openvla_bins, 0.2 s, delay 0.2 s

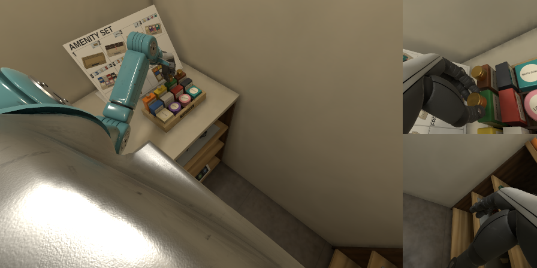R 313 554 524, 0 53 85, 93 -31 19, 96, tips 15 -12 123, 21 106 124, 4 106 125. L -134 -242 731, -1 52 86, -24 83 -50, 18, tips 16 -30 124, 24 -63 125, 6 -62 124. Base. Head 40 58. Camera 1472, 0 -53 -85

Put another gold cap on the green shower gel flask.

128 128 128 128 128 128 255 128 128 128 128 128 128 128 128 128 129 128 128 127 166 192 8 128 128 128 128 128 128 128 128 128 128 128 128 128 128
